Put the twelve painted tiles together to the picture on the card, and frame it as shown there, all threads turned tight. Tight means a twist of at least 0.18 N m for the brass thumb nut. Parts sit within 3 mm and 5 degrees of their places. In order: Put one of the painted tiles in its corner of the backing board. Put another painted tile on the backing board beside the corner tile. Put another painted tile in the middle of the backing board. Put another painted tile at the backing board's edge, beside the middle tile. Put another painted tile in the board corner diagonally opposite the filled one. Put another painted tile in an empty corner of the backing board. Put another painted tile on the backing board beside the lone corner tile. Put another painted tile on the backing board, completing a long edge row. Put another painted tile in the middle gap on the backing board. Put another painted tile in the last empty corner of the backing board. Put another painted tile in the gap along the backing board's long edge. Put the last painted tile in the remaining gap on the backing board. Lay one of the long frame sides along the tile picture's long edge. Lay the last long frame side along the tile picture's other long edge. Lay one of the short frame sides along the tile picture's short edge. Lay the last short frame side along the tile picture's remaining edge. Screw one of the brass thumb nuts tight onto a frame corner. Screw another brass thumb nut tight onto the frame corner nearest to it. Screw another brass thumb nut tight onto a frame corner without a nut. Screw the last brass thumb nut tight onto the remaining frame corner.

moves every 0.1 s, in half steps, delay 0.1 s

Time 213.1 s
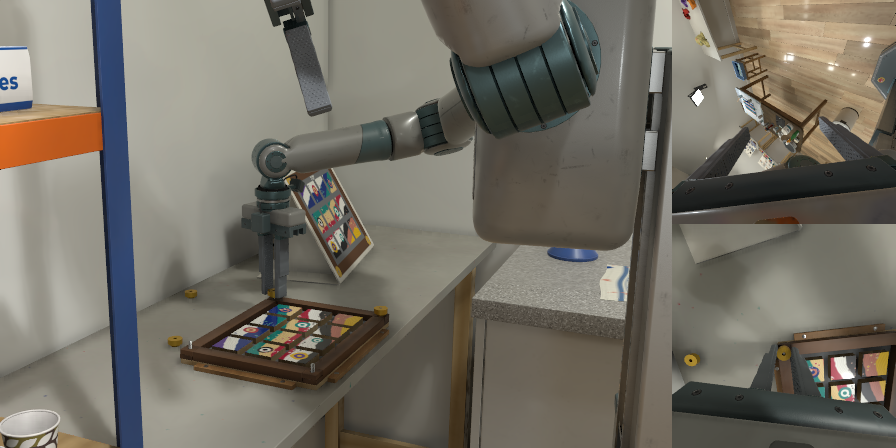C513 R470625636500600500571500429025e553542651 L493505443523564426519571567128e492411425

R501498497500654500500
R501498497500654500500e497516492
R501498497500654500500
R501496497500656500500
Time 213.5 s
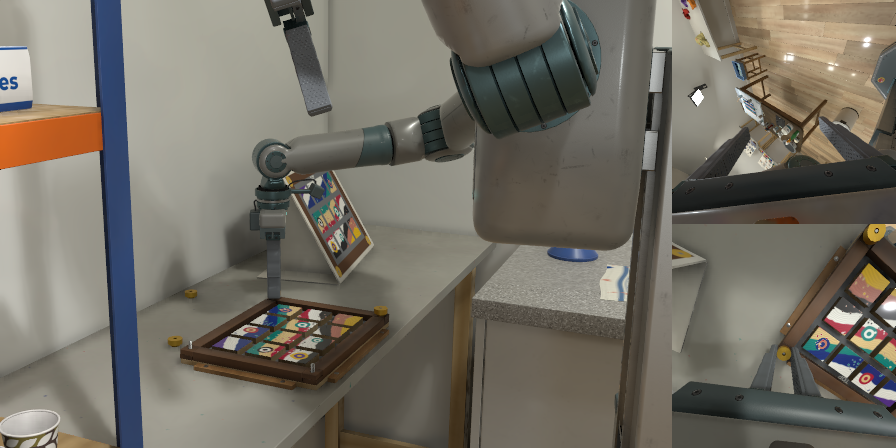C513 R470625636500600500494500400025e554546650 L493505443523564426519571567128e492411425

R501496497500656500500
R501496497500654500500
R501496497500654500500
R501496497500654500500
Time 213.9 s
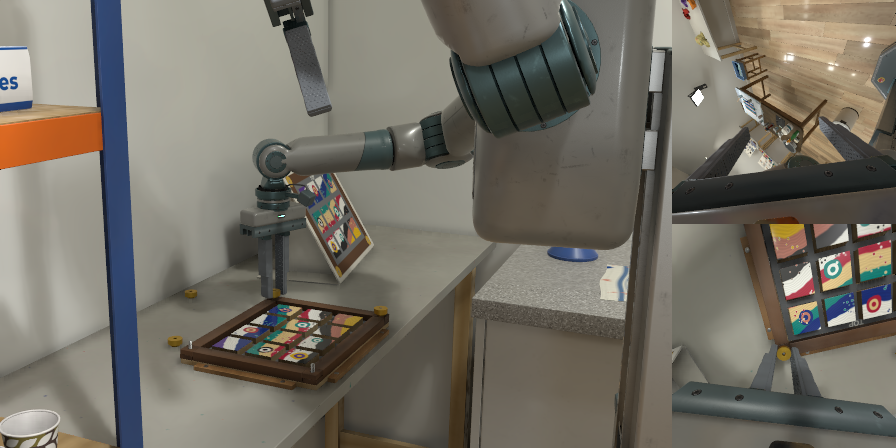C513 R470625636500600500421500438025e554549649 L493505443523564426519571567128e492411425

R501496497500656500500e496522489
R501496497500658500500
R501496497500654500500
R501496497500642500500
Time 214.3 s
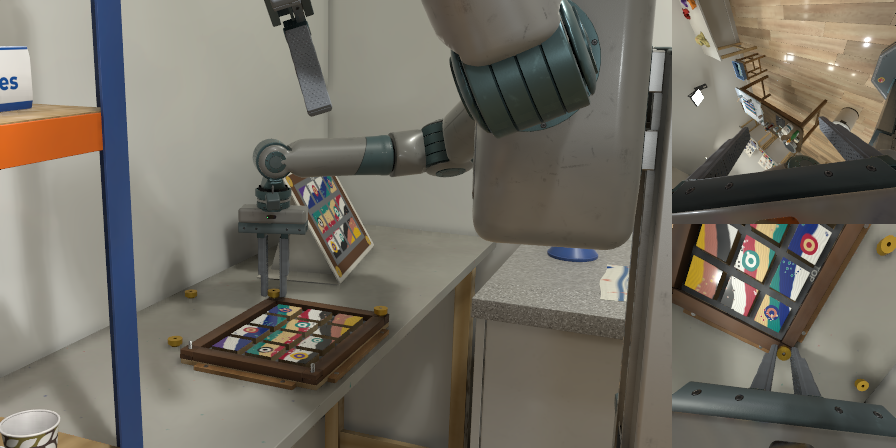C513 R470625636500600500402500519025e555552647 L493505443523564426519571567128e492411425

R501496497500620500500
R501496497500580500500
hold
hold
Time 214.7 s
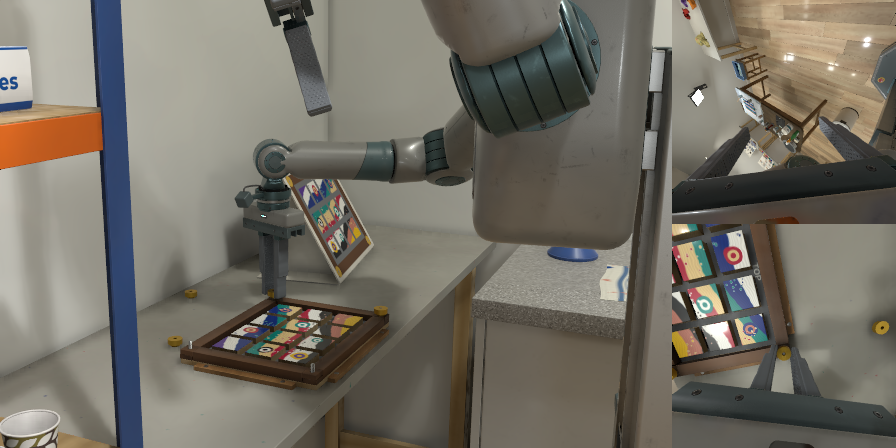C513 R470625636500600500430500571025e555556645 L493505443523564426519571567128e492411425

hold
hold
hold
R501496497500466500510
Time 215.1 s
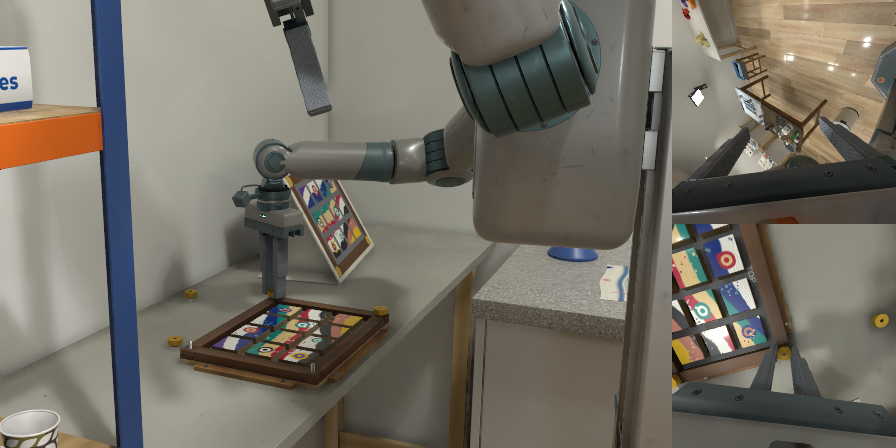C513 R470625636500600500433500574025e555557645 L493505443523564426519571567128e492411425

R501496497500428500507
R501496497500390500500
R501498497500364500500
R502498499500352500500e492468515
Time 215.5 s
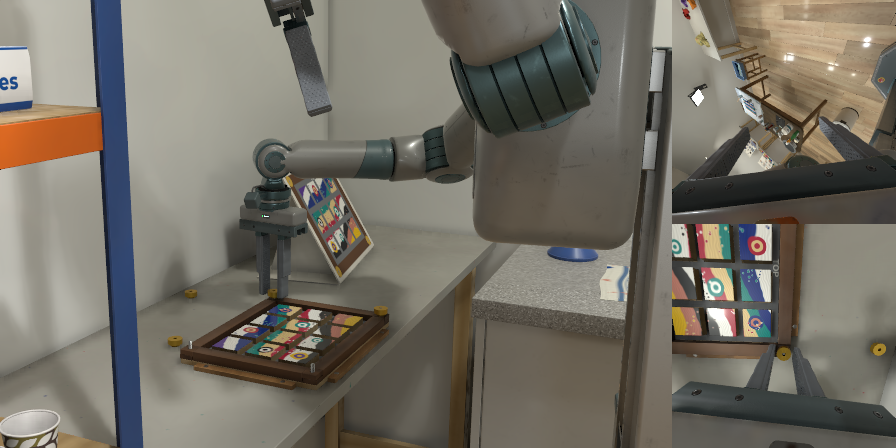C513 R470625636500600500410500543032e555555645 L493505443523564426519571567128e492411426

R502498499500346500500
R501496497500346500500
R501496497500346500500
R503496497500346500500
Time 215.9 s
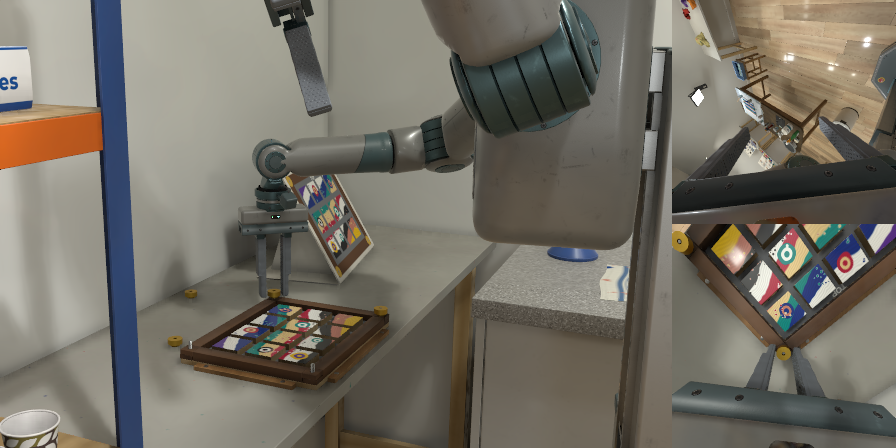C513 R470625636500600500408500462032e554550648 L493505443523564426519571567128e492411426

R501496497500346500500
R501498497500346500500
R501498497500346500500
R502496499500346500500
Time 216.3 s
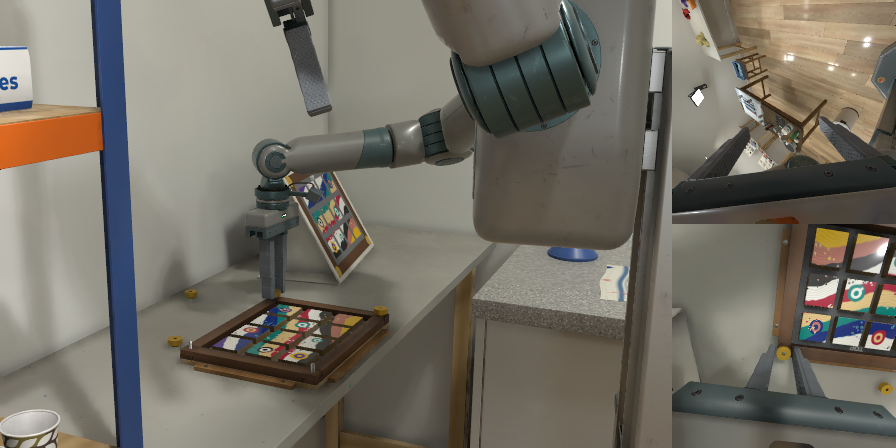C513 R470625636500600500467500406032e554547649 L493505443523564426519571567128e492411426

R502498499500346500500
R501496497500346500500e492478507
R501496497500346500500
R503498497500346500500
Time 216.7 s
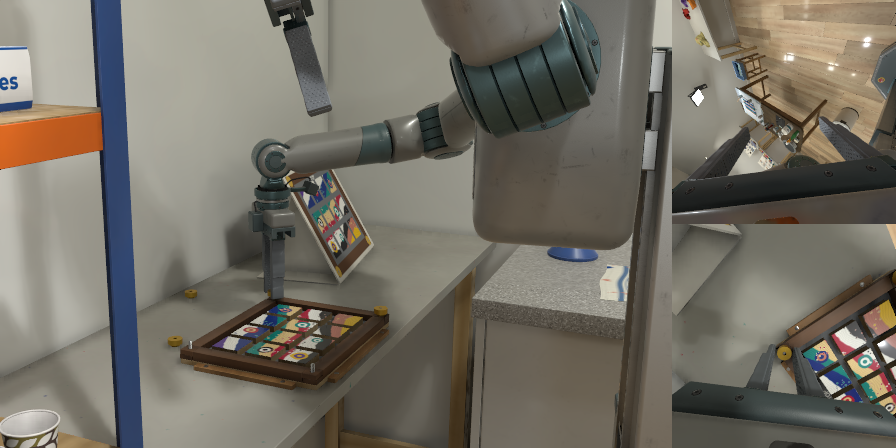C513 R470625636500600500549499413032e553544650 L493505443523564426519571567128e492411425

R501498497500346500500
R501498497500346500500
R501496497501346502500
R503498497501346502500
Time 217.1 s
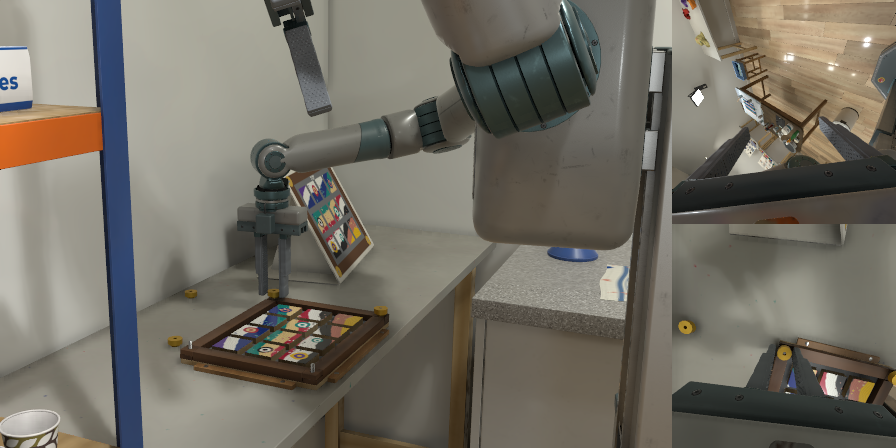C513 R470625636501600500598499479032e552541651 L493505443523564426519571567128e492411425

R501496497501346502500
R501496497500346500500
R502496499500346500500e491482503
R502498499500348500500
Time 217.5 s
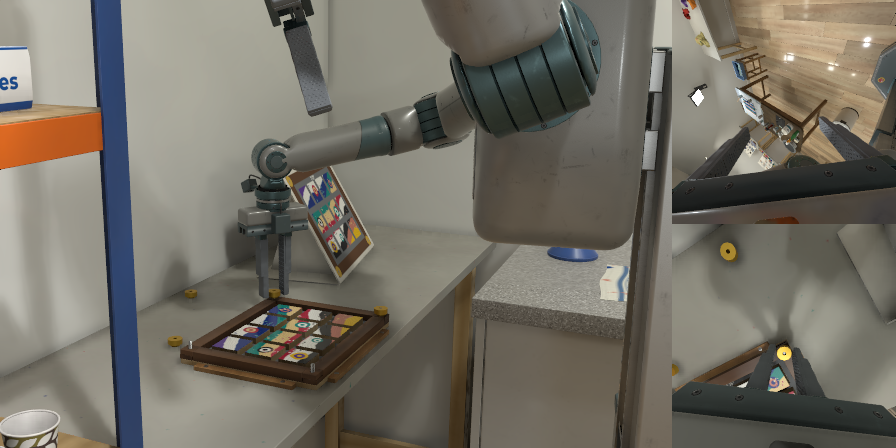C513 R470625636500600500581500559032e552539652 L493505443523564426519571567128e492411425

R502496499500358500500
R501498497500382500497
R501496497500448500497
R501498496500522500471
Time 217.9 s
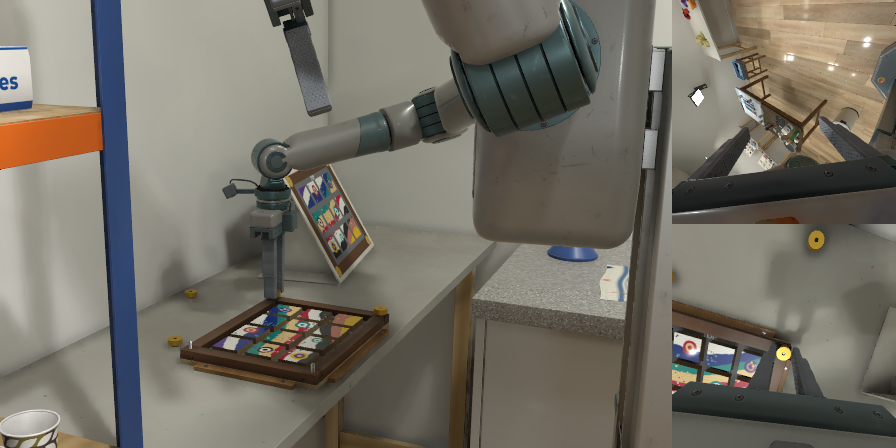C513 R470625637500600500521500598029e551537652 L493505443523564426519571567128e492411426

R501498497500586500500
R501498497500624500500
R501498497500642500500
R501498497500650500500e499512496
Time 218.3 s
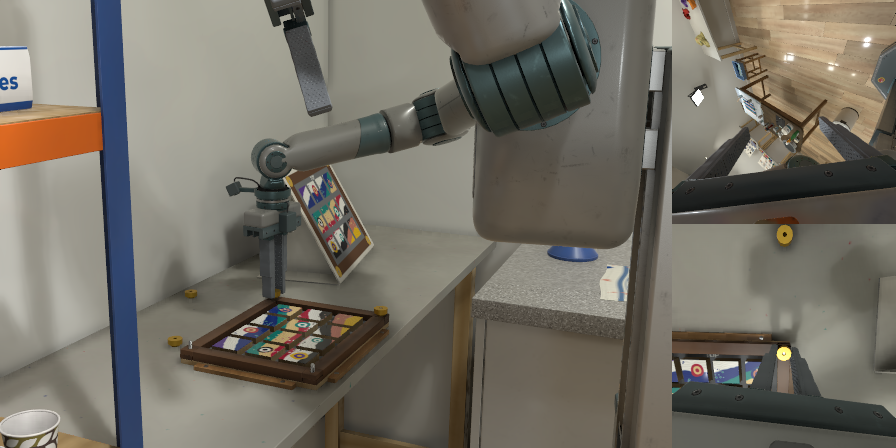C513 R470625637500600500559500580025e551538652 L493505443523564426519571567128e492411426

R501498497500652500500
R501498497500654500500
R501498497500654500500
R501498497500654500500
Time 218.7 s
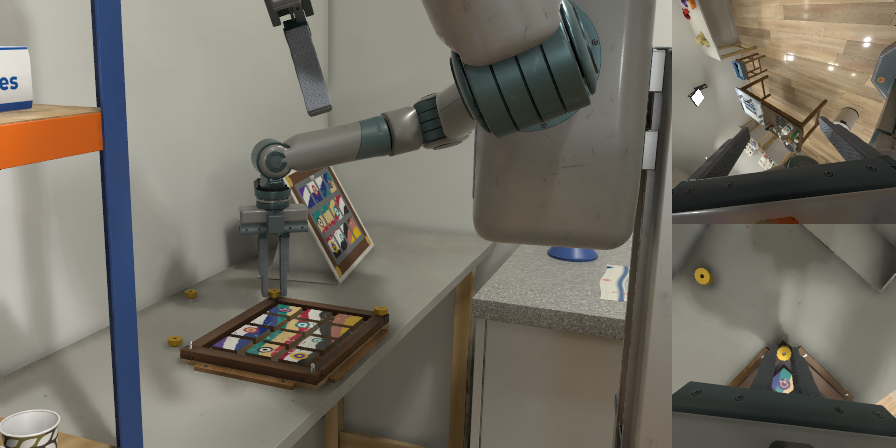C513 R470625637500600500598500521025e552540652 L493505443523564426519571567128e492411426

R501498497500654500500
R501498496500654500500
R501498496500654500500e498514494
R501498496500654500500
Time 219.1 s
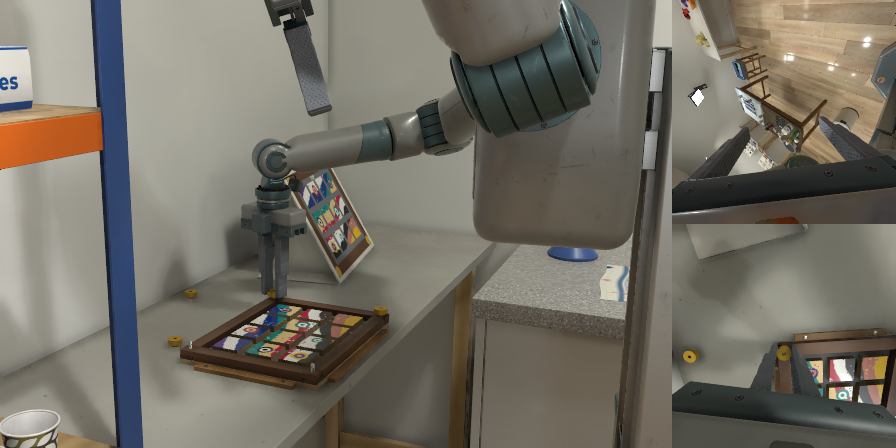C513 R470625637500600500574500432025e553542651 L493505443523564426519571567128e492411425

R501496496500654500500
R501496497500656500500
R501496497500656500500
R501496497500654500500
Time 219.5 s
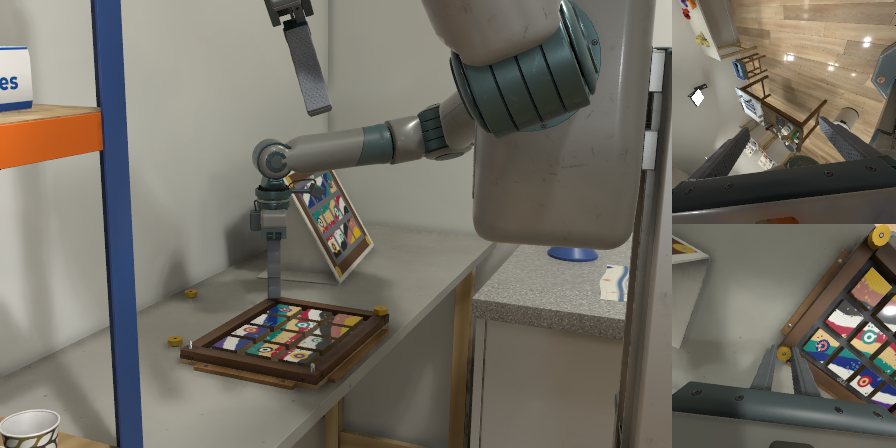C513 R470625636500600500498500400025e553545650 L493505443523564426519571567128e492411425

R501496497500654500500
R501496497500654500500
R501496497500654500500e497520491
R501496497500654500500
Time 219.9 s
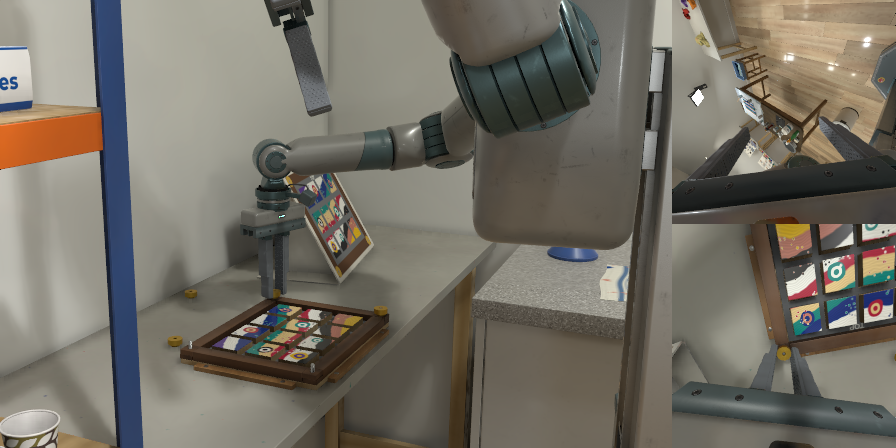C513 R470625636500600500431500427025e554548649 L493505443523564426519571567128e492411425

R501496497500654500500
R501496497500658500500
R501496497500658500500
R501496497500646500500
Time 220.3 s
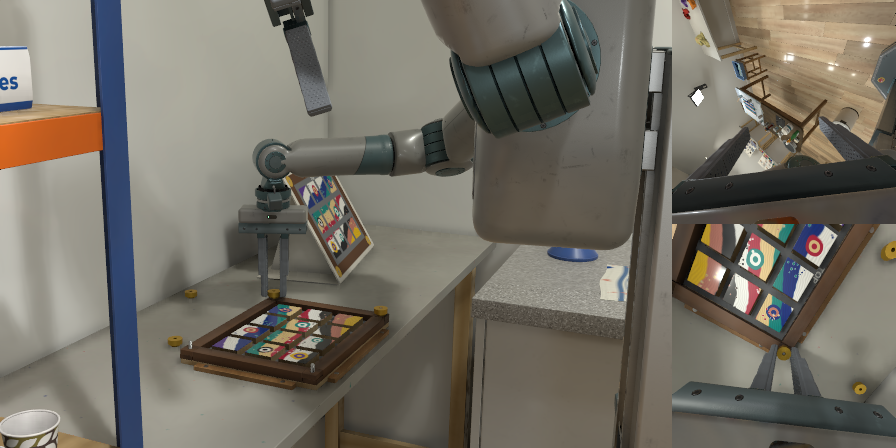C513 R470625636500600500401500514025e555552647 L493505443523564426519571567128e492411425

R501496497500620500500e496520489
R501496497500552500500
R501496497500478500510
R501496497500412500507
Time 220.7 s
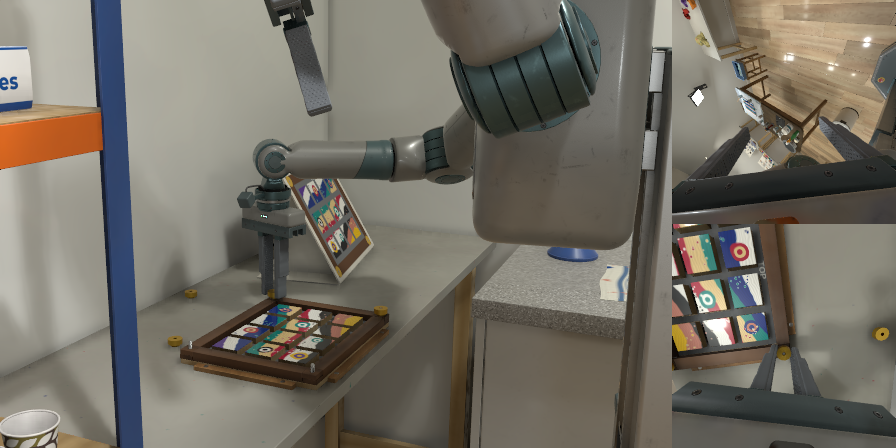C513 R470625636500600500423500564025e555555645 L493505443523564426519571567128e492411425

R501496497500372500500
R501498497500354500500
R501498497500348500500
R501498497500346500500
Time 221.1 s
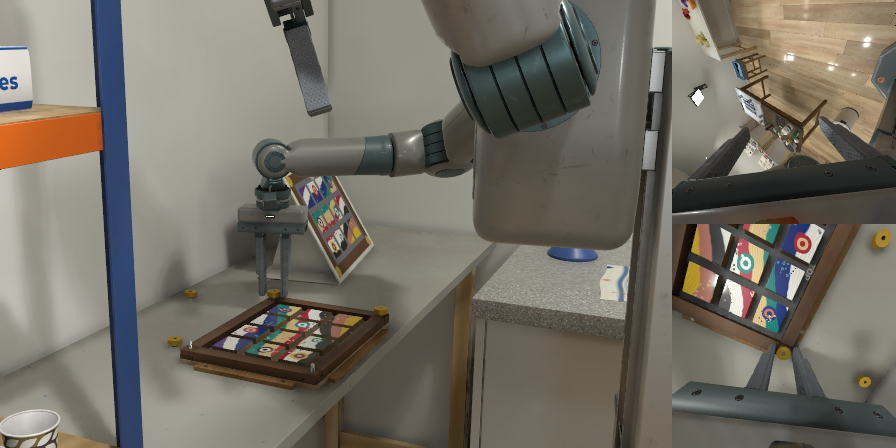C513 R470624636500600500400500503032e554552647 L493505443523564426519571567128e492411425

R502498499500346500500
R501496497500346500500e493472511
R503498497500346500500
R501496497500346500500
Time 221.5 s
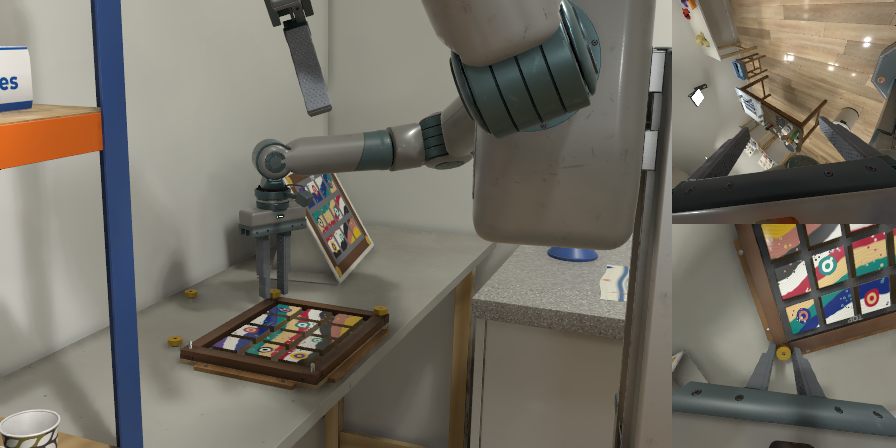C513 R470625636500600500431500427032e554549648 L493505443523564426519571567128e492411426

R503498497500346500500
R502496499500346500500
R502496499500346500500
R501496497500346500500
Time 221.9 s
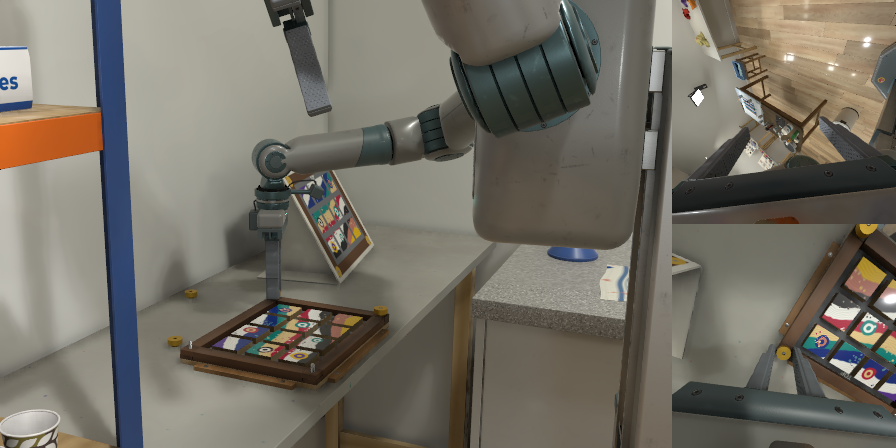C513 R470625636500600500498500400032e553545650 L493505443523564426519571567128e492411426

R503498497500346500500
R501498497500346500500
R501498497500346500500
R501496497500346500500e491480505
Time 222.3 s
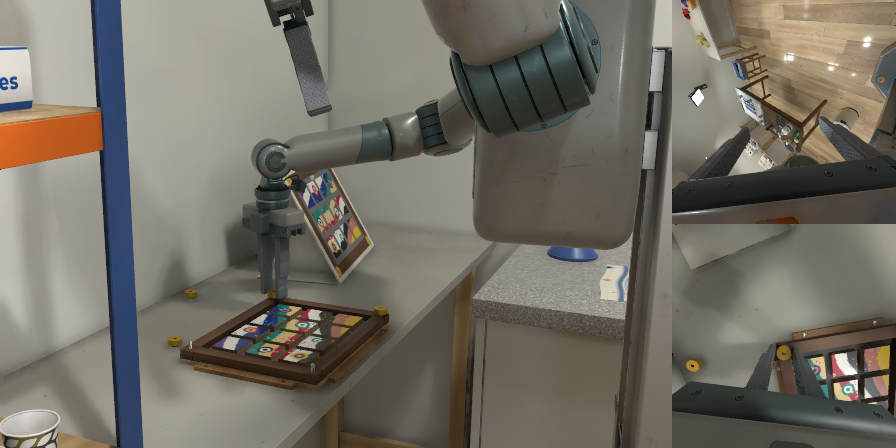C513 R470625636500600500580499441032e553543651 L493505443523564426519571567128e492411426

R501496497500346500500
R501496497500346500500
R501498497501346502500
R501498497500346500500
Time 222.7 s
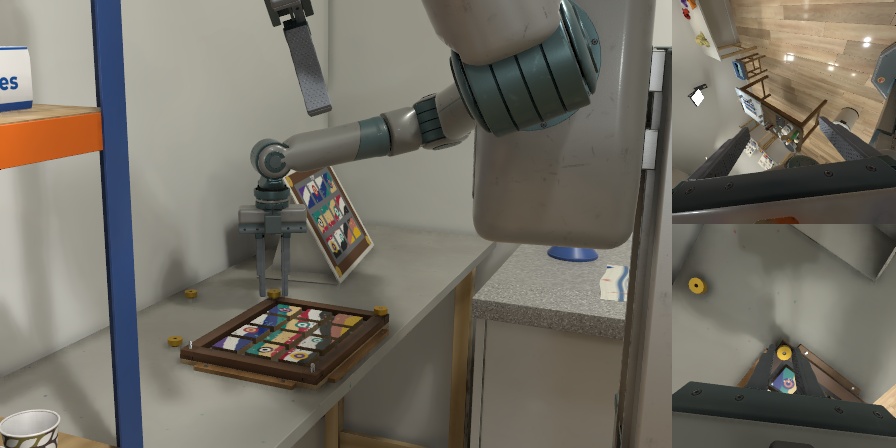C513 R470625636501600500599499510032e552540651 L493505443523564426519571567128e492411426

R502498499500346500500
R501496497500348500500
R502498499498358501500
R501496497498376501500
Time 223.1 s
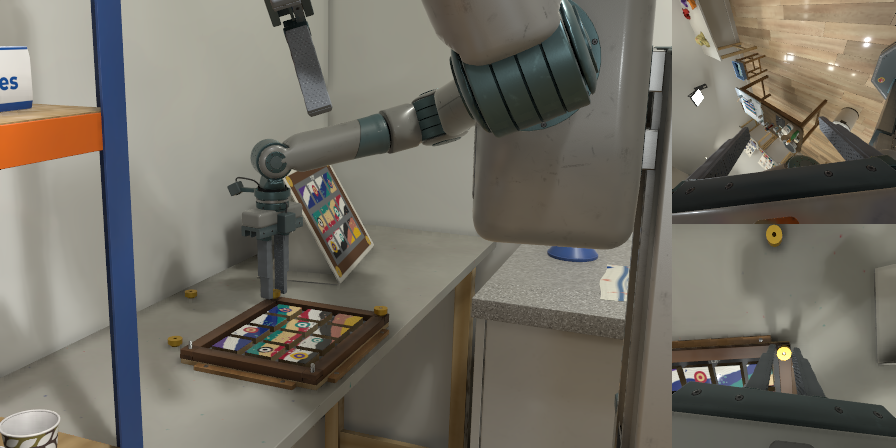C513 R470625636500600500550499587032e551538652 L493505443523564426519571567128e492411426

R501496497500414500500
hold
hold
hold
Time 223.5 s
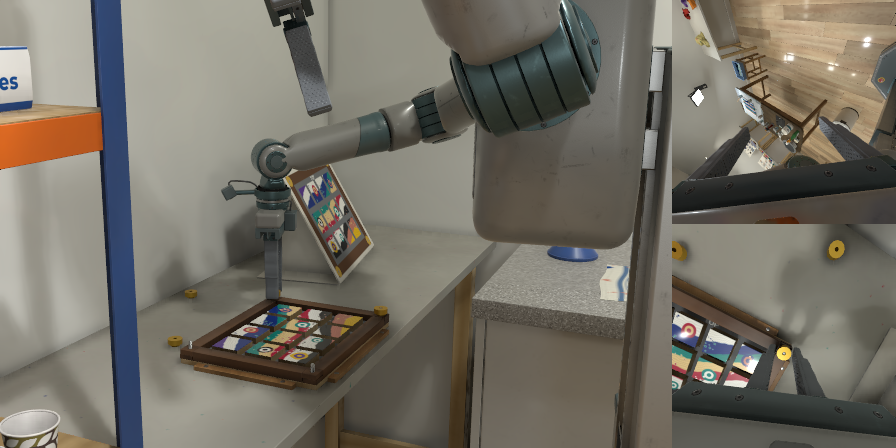C513 R470625636500600500507500600032e551537652 L493505443523564426519571567128e492411426

hold
hold
R501498497500534500468
R501498497500570500500e497502499
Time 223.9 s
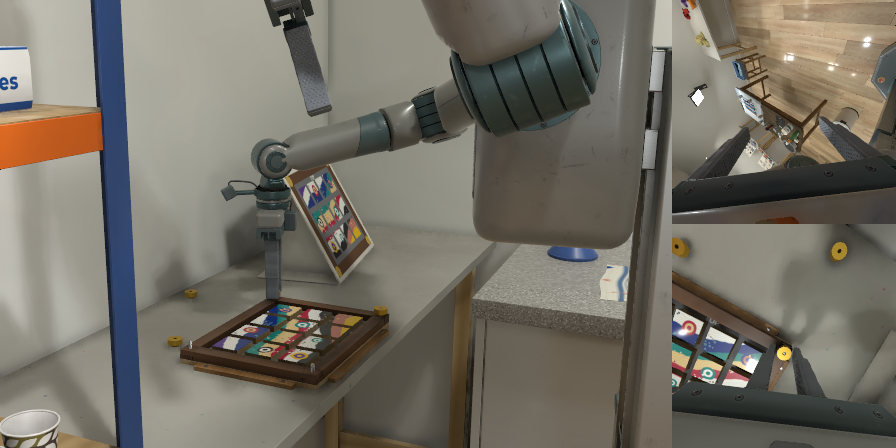C513 R470624636500600500506500600030e551537652 L493505443523564426519571567128e492411426

R501498497500608500500
R501498497500632500500
R501498497500646500500
R501498497500652500500
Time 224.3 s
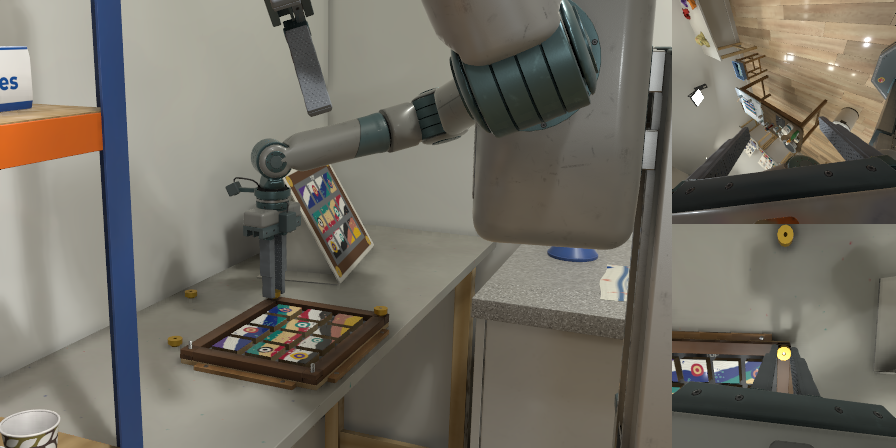C513 R470625636500600500559500581023e551537652 L493505443523564426519571567128e492411426

R501498497500652500500
R501498497500654500500
R501498497500654500500e499512496
R501498497500654500500
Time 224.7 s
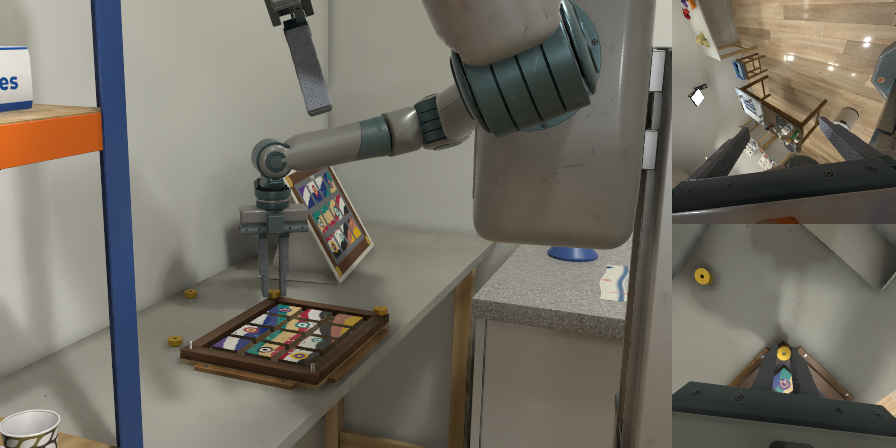C513 R470625637500600500599500510023e552540652 L493505443523564426519571567128e492411426

R501498497500654500500
R501498497500654500500
R501498497500654500500
R501496497500654500500
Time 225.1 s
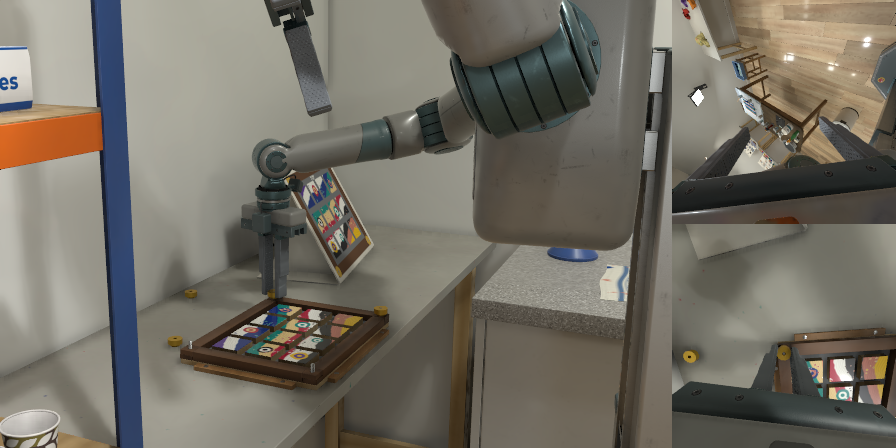C513 R470625637500600500574500432023e553542651 L493505443523564426519571567128e492411425

R501496497500654500500
R501496497500654500500
R501496497500654500500
R499496498500654500500e497518491
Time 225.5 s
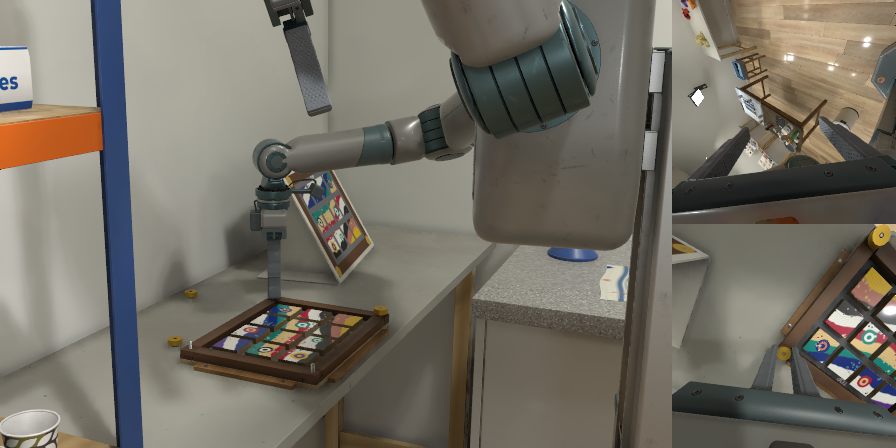C513 R470625636500600500498500400023e554545650 L493505443523564426519571567128e492411425

R499496498500654500500
R499496498500656500500
R501496497500656500500
R501496497500654500500
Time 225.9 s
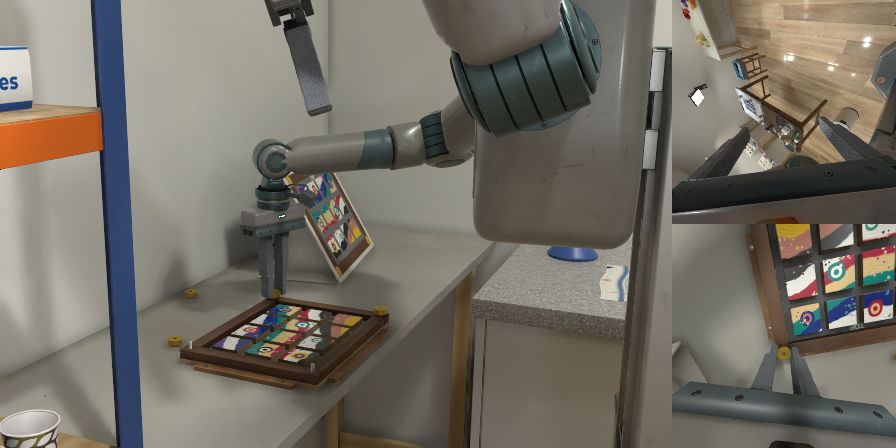C513 R470625636500600500424500435023e554548649 L493505443523564426519571567128e492411425

R501496497500654500500e499522490
R501496497500656500500
R501496497500656500500
R501496497500646500500
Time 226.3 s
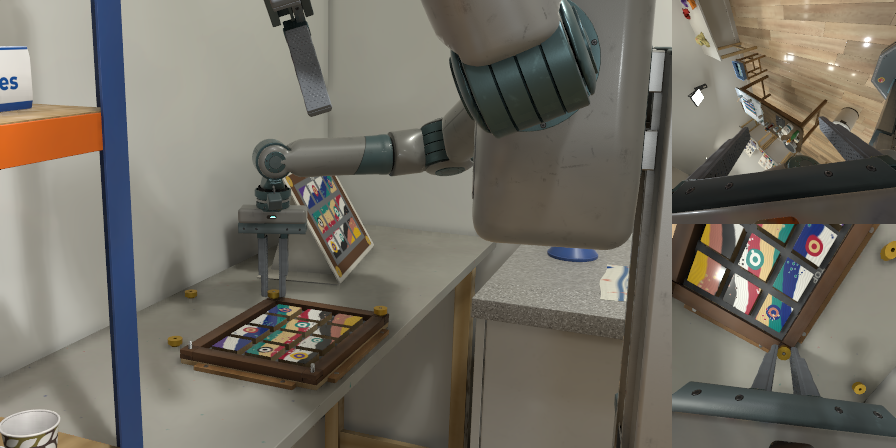C513 R470625636500600500401500514023e555552647 L493505443523564426519571567128e492411426

R501496497500622500500
R501496497500554500500
R501496497500480500510
R501496497500412500508
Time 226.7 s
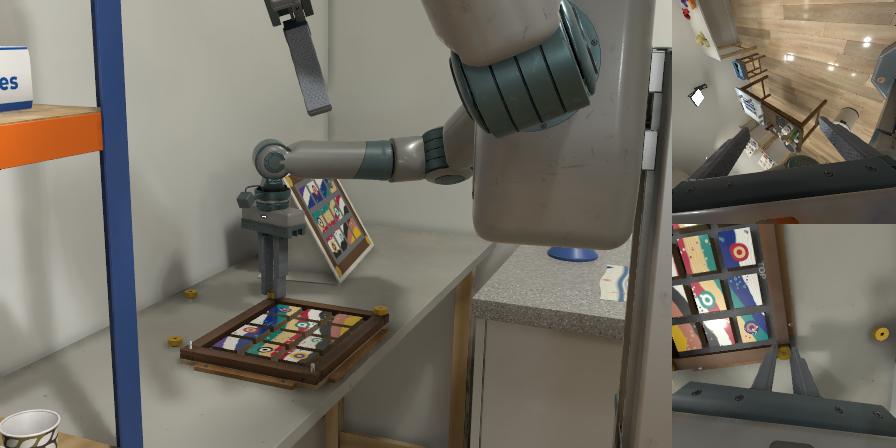C513 R470625636500600500423500564023e555556645 L493505443523564426519571567128e492411425

R501496497500372500500e494472513
R504498499500354500500
R504498499500348500500
R503498497500346500500
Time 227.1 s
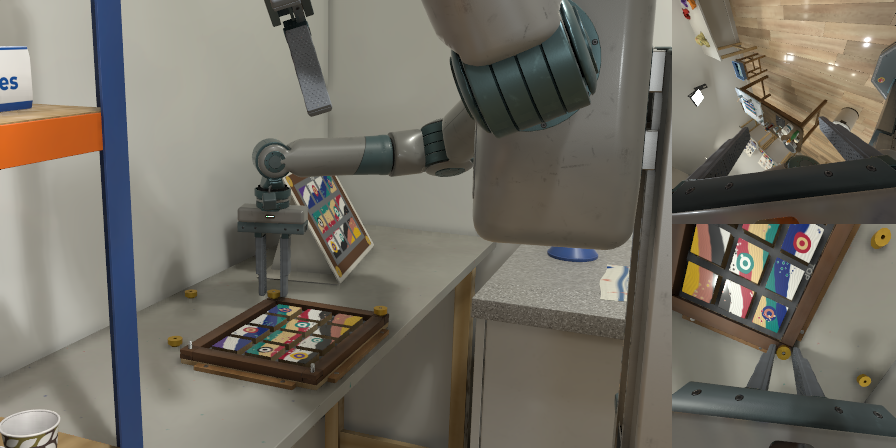C513 R470624636500600500400500503031e554552647 L493505443523564426519571567128e492411426

R501496497500346500500
R501496497500346500500
R501498497500346500500
R501498497500346500500
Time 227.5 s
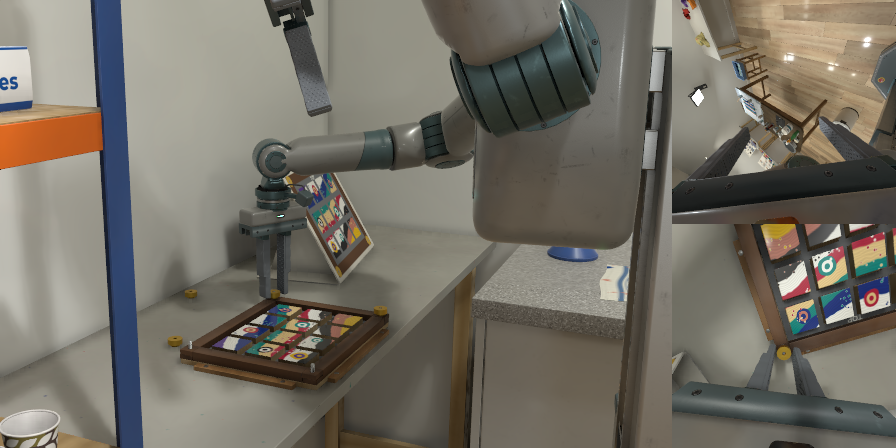C513 R470624636500600500431500428031e554548649 L493505443523564426519571567128e492411426

R503498497500346500500e490476508
R501496497500346500500
R502496499500346500500
R502496499500346500500
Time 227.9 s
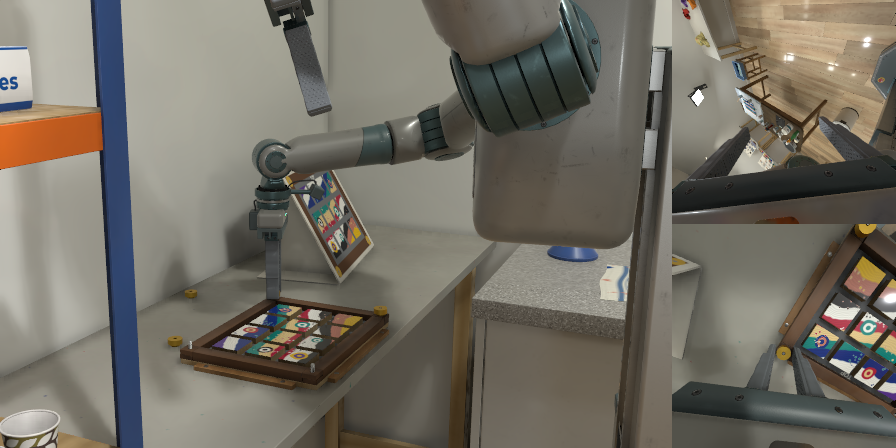C513 R470625636500600500508500400031e553545650 L493505443523564426519571567128e492411426

R501498497500346500500
R501498497500346500500
R501498497500346500500
R501496497500346500500
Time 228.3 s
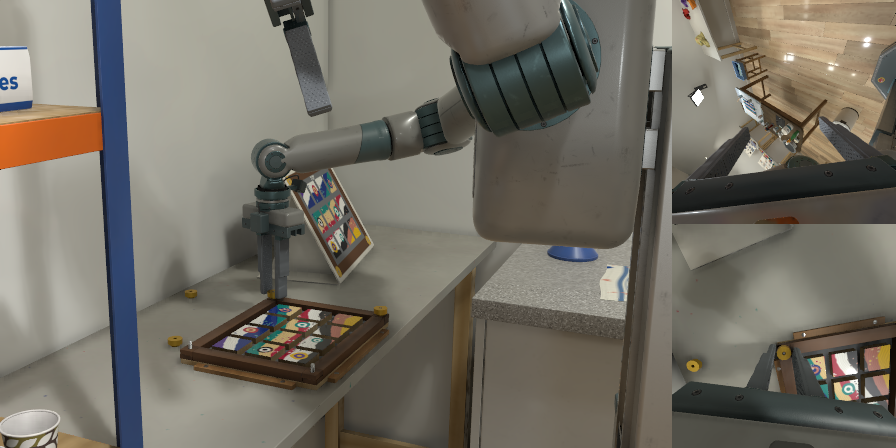C513 R470625636500600500580499440031e553542651 L493505443523564426519571567128e492411426

R501496497501346502500
R503498497501346502500
R501496497501346502500e494480506
R501496497500346500500
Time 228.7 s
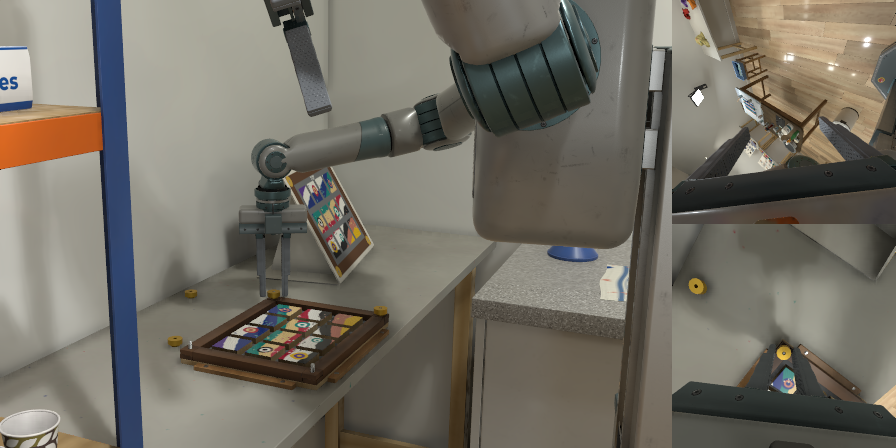C513 R470625636500600500598500520031e552540651 L493505443523564426519571567128e492411426

R502496499500346500500
R501498497500348500500
R501498497500358500500
R501498497500380500500
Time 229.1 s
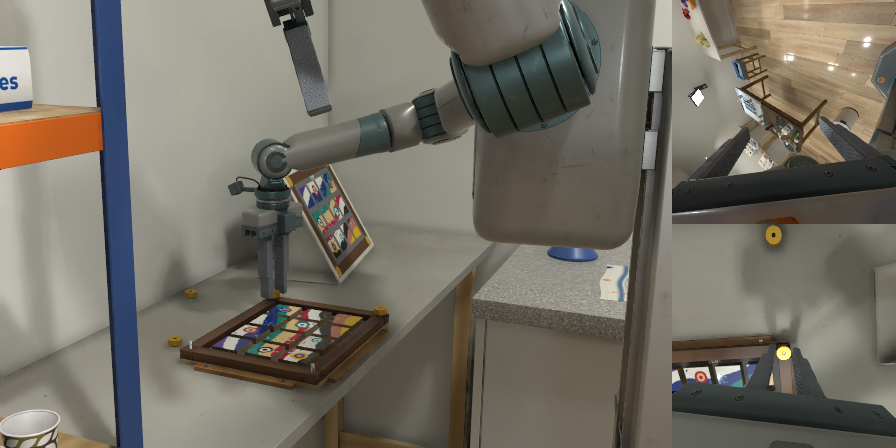C513 R470625636500600500551500586031e551537652 L493505443523564426519571567128e492411426

R501496497500448500500
R501496497500522500469
R501498497500586500500
R501498497500624500500
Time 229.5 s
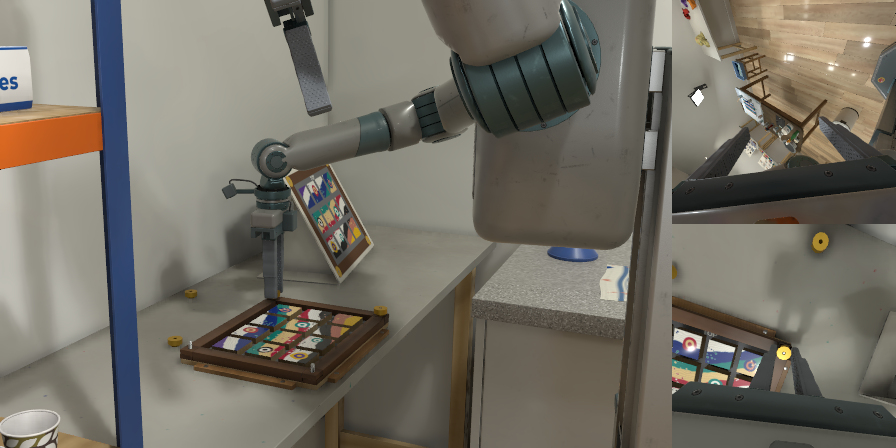C513 R470624636500600500523500597027e551537652 L493505443523564426519571567128e492411426

R501498497500642500500
R501498497500650500500e499510496
R501498497500652500500
R501498497500654500500
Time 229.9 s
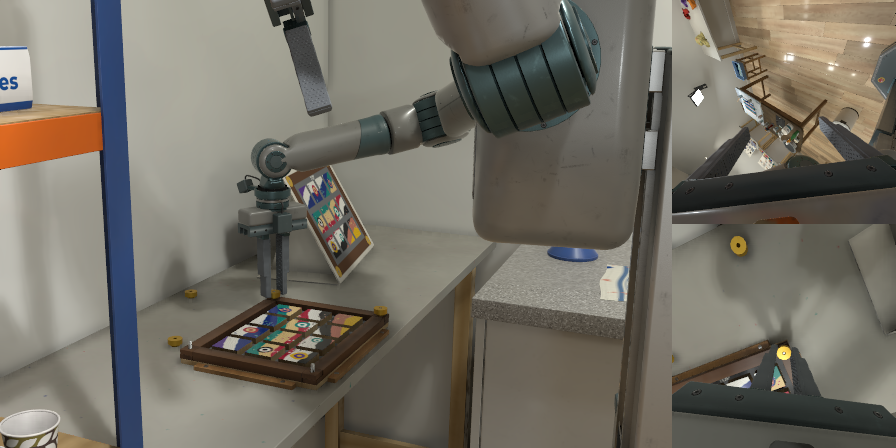C513 R470624636500600500587500550025e552539652 L493505443523564426519571567128e492411426

R501498497500654500500
R501498497500654500500
R501498497500654500500
R501498497500654500500
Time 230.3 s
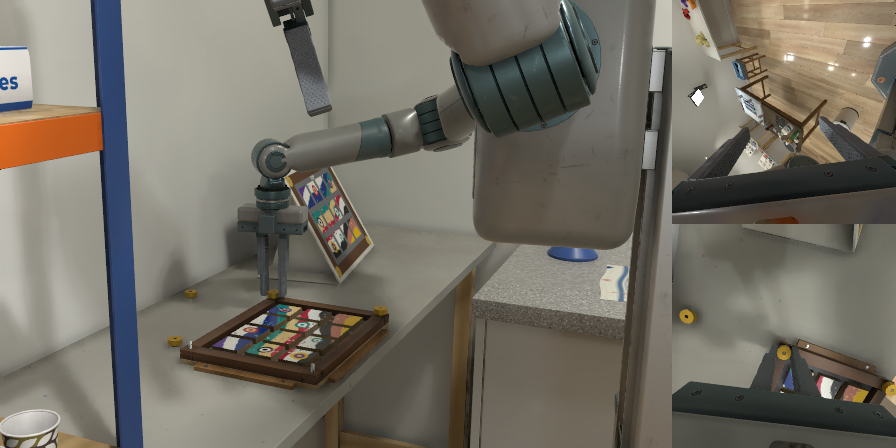C513 R470625636500600500595500469025e552541651 L493505443523564426519571567128e492411426

R501498497500654500500
R501498497500654500500e498514494
R501498497500656500500
R501498497500656500500
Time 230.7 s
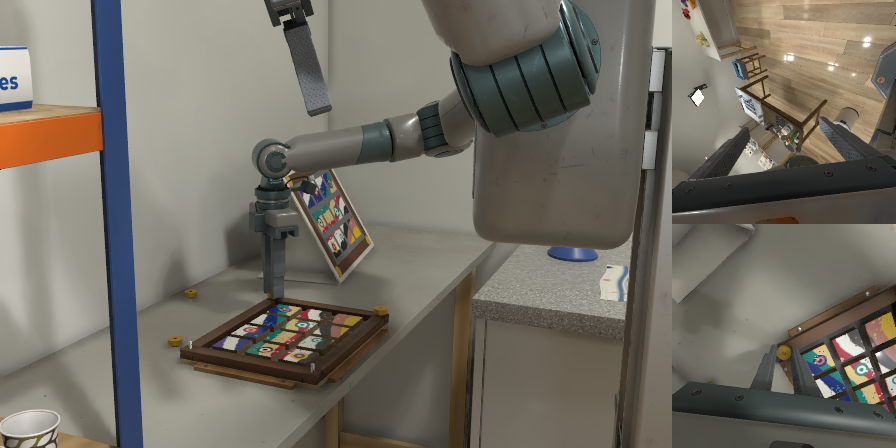C513 R470625636500600500540500408025e553543650 L493505443523564426519571567128e492411426

R501498497500654500500
R501498497500654500500
R503498497500654500500
R503498497500654500500
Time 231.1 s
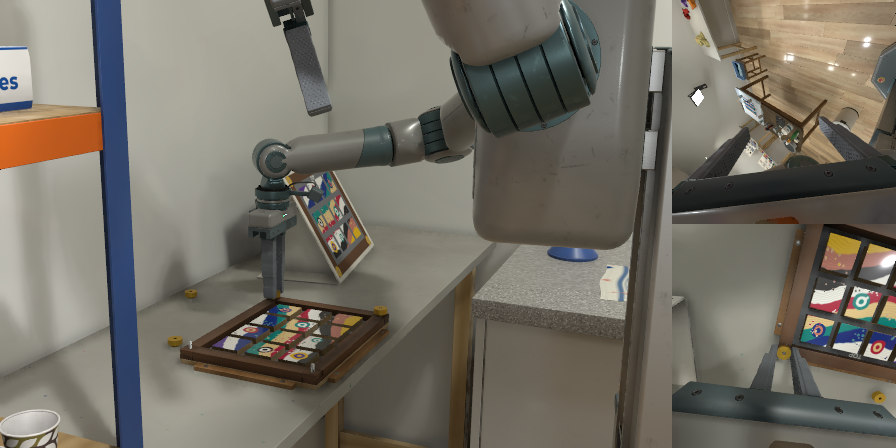C513 R470625636500600500457500409025e554546650 L493505443523564426519571567128e492411426

R501496497500654500500
R501496497500654500500e499520490
R501496497500656500500
R501496497500658500500
